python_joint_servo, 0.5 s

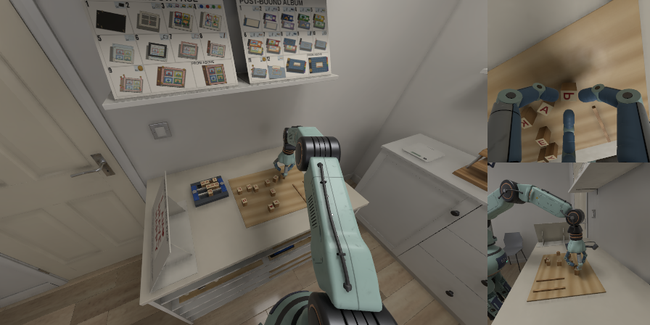R joints 27 60 54 3 61 120, 591 -305 52, 0 0 -100, -85 -52 0, 33, tips 0 -25 133, 21 12 133, -21 12 133. Torso joints 311. Base. Camera 47 177 722, 70 -29 -65, -39 -92 0
arm.servo_j([0.471, 1.049, 0.946, 0.049, 1.068, 2.102])
arm.gripper.move(0.033)
arm.move_thumb(0.000, -0.025, 0.133)
arm.move_index(0.021, 0.012, 0.133)
arm.move_middle(-0.021, 0.012, 0.133)
torso.move(0.311)
base.move(0.000, 0.000, 0.000)

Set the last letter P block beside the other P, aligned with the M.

arm.servo_j([0.472, 1.075, 0.947, 0.060, 1.037, 2.108])
arm.move_thumb(0.000, -0.026, 0.132)
arm.move_index(0.021, 0.012, 0.132)
